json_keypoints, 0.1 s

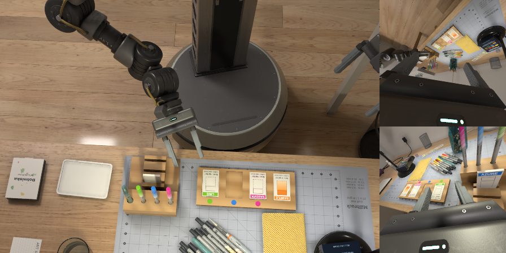R 499 -253 90, 91 16 -37, 10 -98 -16, 58. L 498 126 320, 15 -55 -82, 96 26 0, 110. Camera 887 -320 1221, -39 7 -92, 20 98 -1
{"right": {"points": [388.8, -271.7, 134.4, 494.5, -214.5, 96.2, 502.5, -291.1, 83.4]}, "left": {"points": [479.3, 192.1, 418.7, 560.2, 143.1, 320.4, 434.8, 108.8, 320.1]}}

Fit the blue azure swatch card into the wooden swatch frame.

{"right": {"points": [374.1, -298.5, 112.5, 491.9, -260.4, 87.7, 490.2, -338.3, 82.8]}, "left": {"points": [479.2, 192.5, 418.7, 560.2, 143.4, 320.4, 434.8, 109.2, 320.2]}}
